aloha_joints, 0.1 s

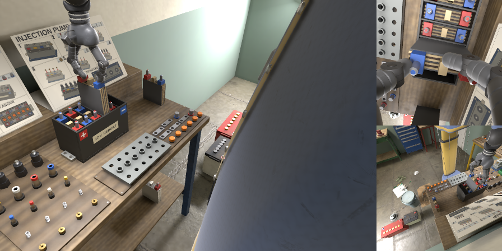R joints 106 45 -120 98 -71 10 140, 778 -345 1116, -4 1 -100, 100 2 -4, 63, tips 0 -49 177, 15 13 172, -15 62 178. Torso joints 912. Base. Camera 133 282 1565, 29 -74 -61, -90 -43 9
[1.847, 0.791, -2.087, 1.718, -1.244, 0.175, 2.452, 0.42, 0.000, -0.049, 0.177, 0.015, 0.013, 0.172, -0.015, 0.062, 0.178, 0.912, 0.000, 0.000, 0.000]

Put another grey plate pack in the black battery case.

[1.822, 0.790, -2.095, 1.721, -1.214, 0.138, 2.458, 0.32, 0.000, -0.018, 0.170, 0.015, 0.013, 0.172, -0.015, 0.019, 0.172, 0.912, 0.000, 0.000, 0.000]
